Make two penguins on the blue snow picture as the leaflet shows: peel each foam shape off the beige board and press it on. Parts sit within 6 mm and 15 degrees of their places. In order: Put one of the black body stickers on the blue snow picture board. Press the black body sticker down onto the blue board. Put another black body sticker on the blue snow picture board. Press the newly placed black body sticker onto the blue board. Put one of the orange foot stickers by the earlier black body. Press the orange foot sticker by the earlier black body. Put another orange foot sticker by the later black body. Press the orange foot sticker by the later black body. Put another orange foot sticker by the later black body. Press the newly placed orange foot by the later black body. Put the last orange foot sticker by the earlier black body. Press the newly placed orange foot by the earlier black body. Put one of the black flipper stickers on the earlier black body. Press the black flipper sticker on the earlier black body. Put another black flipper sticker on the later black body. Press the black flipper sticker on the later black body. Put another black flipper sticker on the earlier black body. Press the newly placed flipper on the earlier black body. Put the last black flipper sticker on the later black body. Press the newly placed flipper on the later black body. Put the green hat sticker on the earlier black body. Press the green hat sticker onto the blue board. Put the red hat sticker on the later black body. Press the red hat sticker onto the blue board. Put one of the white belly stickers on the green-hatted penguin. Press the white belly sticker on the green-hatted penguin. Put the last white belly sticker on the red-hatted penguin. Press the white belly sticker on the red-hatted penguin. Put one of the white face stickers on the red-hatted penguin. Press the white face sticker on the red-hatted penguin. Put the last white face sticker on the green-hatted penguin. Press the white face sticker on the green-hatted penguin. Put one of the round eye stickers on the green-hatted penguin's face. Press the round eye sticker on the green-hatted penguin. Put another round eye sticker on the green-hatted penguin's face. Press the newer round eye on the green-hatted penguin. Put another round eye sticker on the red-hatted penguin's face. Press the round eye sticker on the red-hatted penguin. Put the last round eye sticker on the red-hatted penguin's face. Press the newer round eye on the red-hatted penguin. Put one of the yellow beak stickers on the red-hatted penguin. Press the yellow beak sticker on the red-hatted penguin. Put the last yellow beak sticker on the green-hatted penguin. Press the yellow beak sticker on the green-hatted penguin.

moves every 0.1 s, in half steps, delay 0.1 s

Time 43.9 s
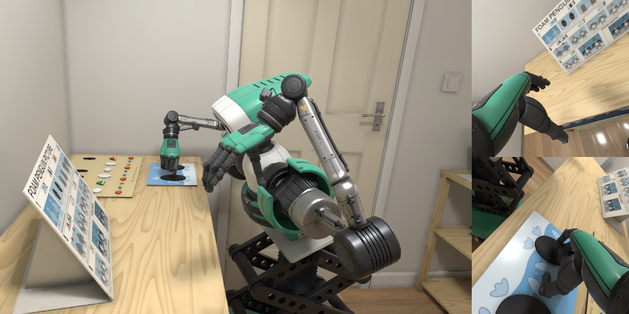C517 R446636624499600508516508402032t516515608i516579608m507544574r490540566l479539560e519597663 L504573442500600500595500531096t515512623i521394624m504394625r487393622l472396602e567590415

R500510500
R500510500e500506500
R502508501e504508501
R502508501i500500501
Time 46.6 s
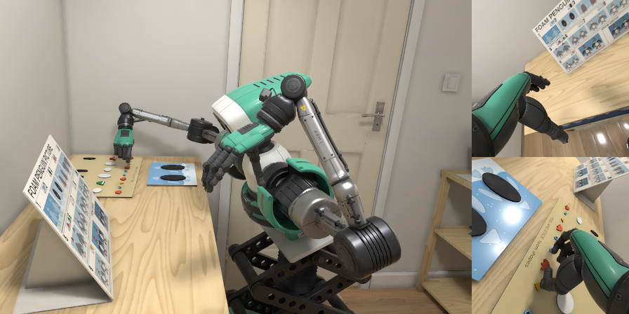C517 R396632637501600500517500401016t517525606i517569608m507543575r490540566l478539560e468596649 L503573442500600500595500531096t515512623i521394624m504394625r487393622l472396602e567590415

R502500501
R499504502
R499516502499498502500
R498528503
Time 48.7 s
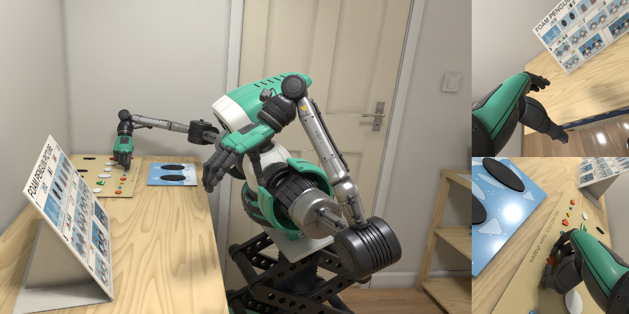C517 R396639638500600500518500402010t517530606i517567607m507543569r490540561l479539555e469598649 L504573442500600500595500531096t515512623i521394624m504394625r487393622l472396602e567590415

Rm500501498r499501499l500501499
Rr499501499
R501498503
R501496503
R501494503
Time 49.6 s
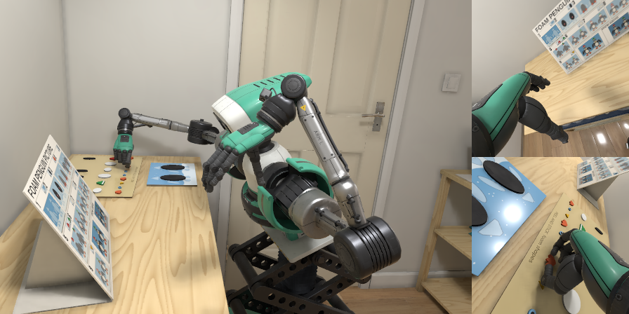C517 R396637638500600500518500402010t518530606i517565608m507544566r490541559l478541554e469598649 L504573442500600500595500531096t515512623i521394624m504394625r487393622l472396602e567590415

R526466494r500500501l501499501
R553464490
R576470489500502500500t500503499m500500501
R589482486
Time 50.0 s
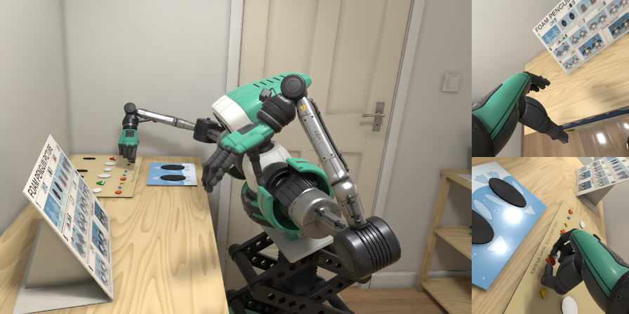C517 R404631636499600500518500402009t517530606i517565608m507544567r490541560l479540555e475597653 L503573442500600500595500531096t515512623i521394624m504394625r487393622l472396602e567590415

R593490484498502499500e594500540
R592498483498504499500e591502530
R586506484i500497499e589504522
R571514488e570502514
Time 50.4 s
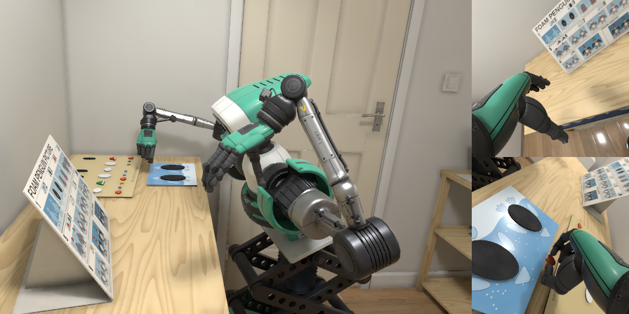C517 R423629633499600501515501401009t517530606i517565608m507544568r490541560l479540555e494596661 L503573442500600500595500531096t515512623i521394624m504394625r487393622l472396602e567590415

R552520492m500500499r500500499l500500499
R527514496t501503499
R508506498r500501499
hold
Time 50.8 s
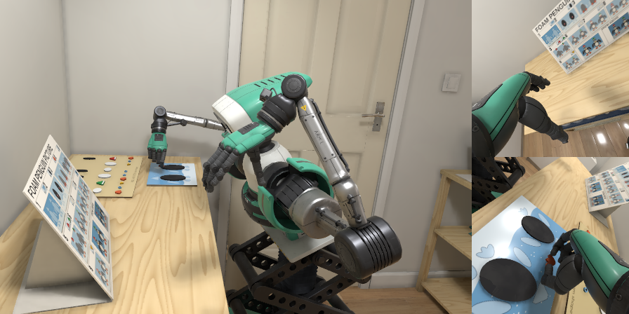C517 R432632631499600500515501401009t518530606i517564608m507544567r490541560l478540554e506596663 L504573442500600500595500531096t515512623i521394624m504394625r487393622l472396602e567590415

hold
B500501499
B497505489
B493511472
R504496501500502500500 B490517456
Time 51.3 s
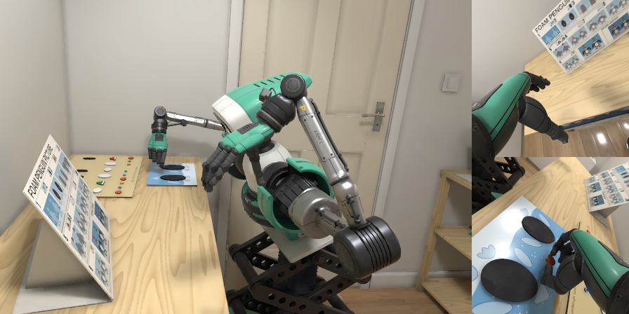C517 R435633633500600500513500401009t518530606i517564608m507544567r490542559l478540554e512597663 L502573442500600500596500528096t515512623i521394624m504394625r487393622l472396602e564590413

B488521449
R501498498 B489520452
B492514464
B496506483
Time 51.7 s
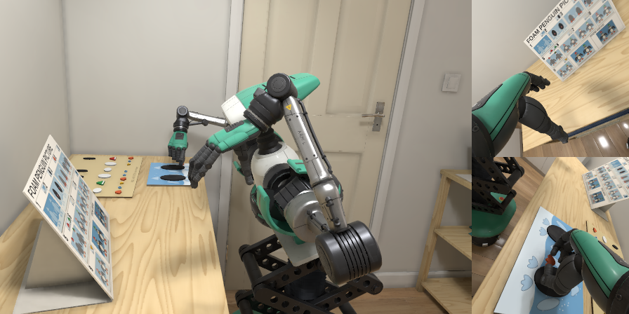C517 R453632642499600500500500400009t518530606i517564608m507544567r490542559l478540554e531596663 L496573444500600500599500516096t515512623i521394624m504394625r487393622l472396602e555590408

hold
hold
hold
hold
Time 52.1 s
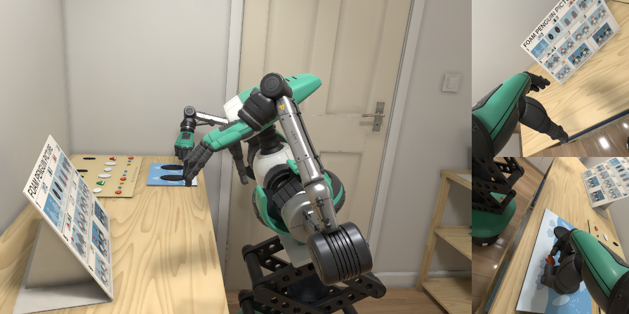C517 R457632644500600500497500400009t518530606i517564608m507544567r490542559l478540554e536596662 L494573445500600500599500513096t515512623i521394624m504394625r487393622l472396602e552590407

hold
hold
hold
R500512500
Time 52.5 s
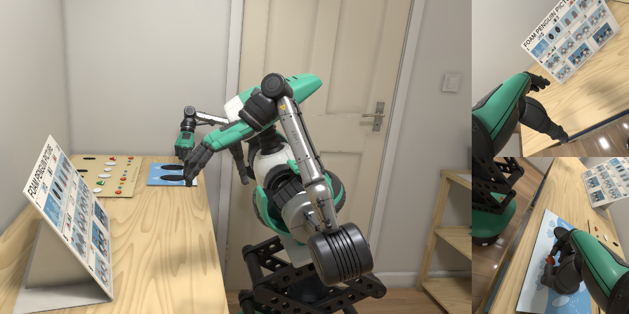C517 R457632644499600500497500400009t518530606i517564608m507544567r490542559l478540554e536596662 L494573445500600500599500513096t515512623i521394624m504394625r487393622l472396602e552590407

R499524502
R499526502
R499522502
R500516500
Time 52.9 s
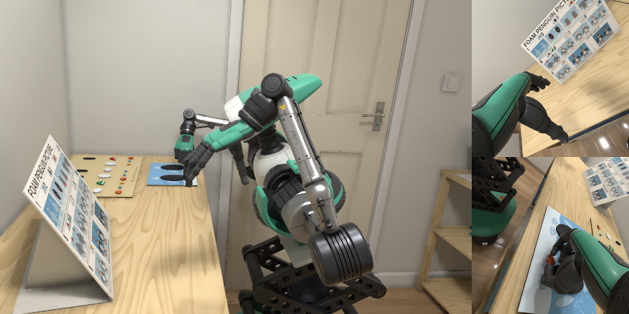C517 R457636644500600500497500400009t518530606i517564608m507544567r490542559l478540554e536596662 L494573445500600500599500513096t515512623i521394624m504394625r487393622l472396602e552590407

R500510500
Rt500504499i501497499m500500499l500501500
Rt499503499
Rt500501500i500499500m499500500l501500500
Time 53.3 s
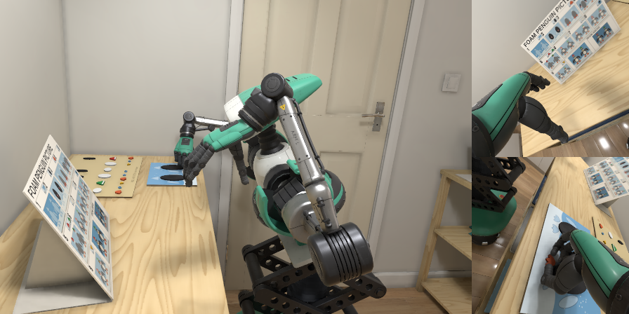C517 R457638644499600500497500400009t518530606i518564608m507544566r490542559l478541554e536596662 L494573445500600500599500513096t515512623i521394624m504394625r487393622l472396602e552590407

Rt500499500i499501500m500500501l500499500
Rt500498500i499502500
Rt500497500i500503500
Rt500497500i500503500
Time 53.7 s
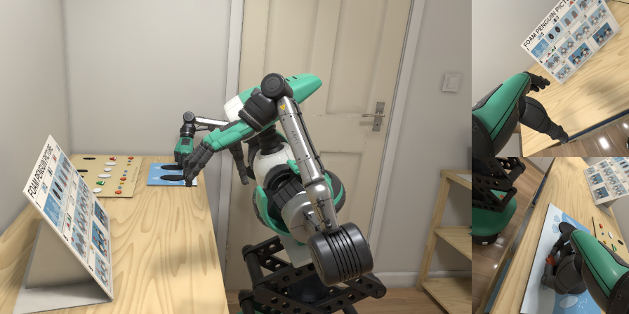C517 R457638644500600500497500400010t518530606i517565608m506544567r490542559l478540554e536596662 L494573445500600500599500513096t515512623i521394624m504394625r487393622l472396602e552590407

R501500498498500499500m500500502r500500502l501500502
Rm500499504r500498503l501499504
R500498500501500498500m500499505r500499504
R500486500507500500500m500500504r500498503l500500503
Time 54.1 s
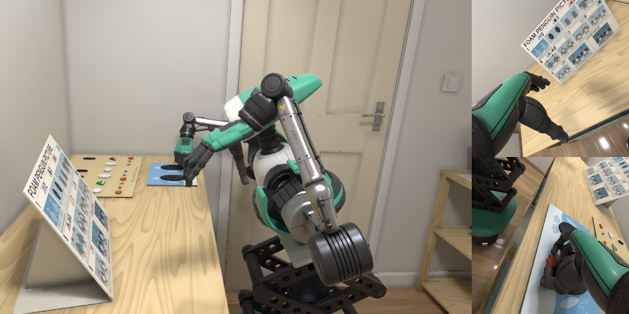C517 R457639644500600499497499400014t518527606i517568608m507544569r490541561l479539556e536596662 L494573445500600500599500513096t515512623i521394624m504394625r487393622l472396602e552590407

R501476503512500501500i500499500m500500503r500500502l500500502
R498480518512500501500r500500502
R495494533510500500500r500500502
R495506525
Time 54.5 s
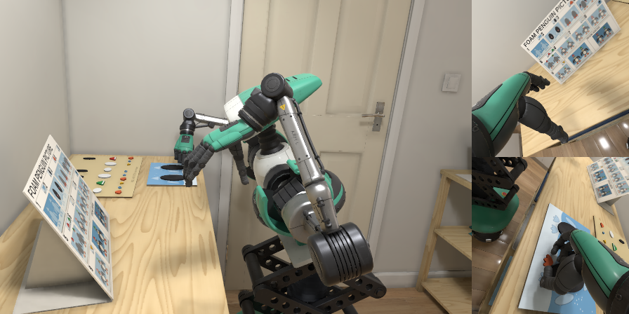C517 R457635646500600506497506400014t518527606i517567608m507543574r490540565l478539559e536596662 L494573445500600500599500513096t515512623i521394624m504394625r487393622l472396602e552590407

R498510511
R500510500
R500510500
R500508500
